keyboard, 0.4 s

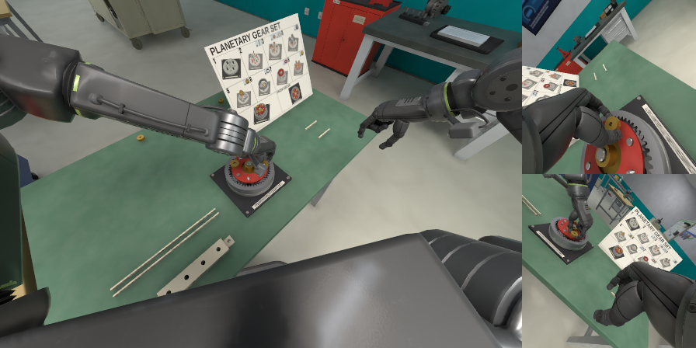R 266 304 295, 0 100 1, -74 -1 67, 25, tips 12 13 105, 12 66 106, 5 36 62, -9 33 55, -18 33 50. L 9 405 296, -2 100 0, -66 -1 -75, 10, tips 13 -23 105, 13 -55 105, 5 -36 54, -8 -33 49, -18 -33 44. Base. Head -13 57. Camera 486, 0 84 54, 100 0 0

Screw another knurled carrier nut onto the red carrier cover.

L> e30 x10 middle 0 -1 0 ring 0 -1 -2 little 0 -1 -1
